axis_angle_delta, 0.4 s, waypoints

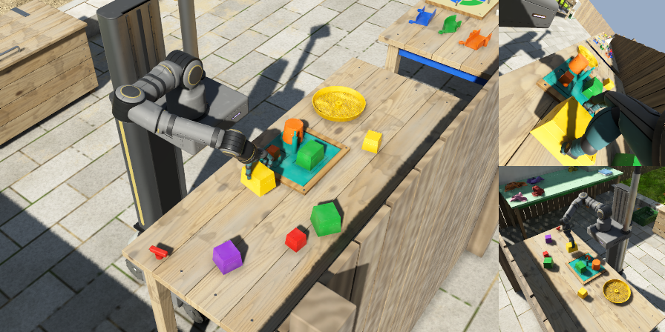R 386 -36 94, 0 0 -100, 15 99 0, 56, tips 13 5 105, 17 74 105, 3 74 105. Base. Camera 1181 -1033 1335, -46 56 -69, 78 63 -2

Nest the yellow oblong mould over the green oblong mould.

position: 1.2 5.2 4.6; rotation: 0.01 0.01 -1.00 19.0; gripper: 4.1; thumb: 0.1 1.3 -0.1; index: 0.0 -0.8 0.0; middle: 0.0 -0.6 -0.1
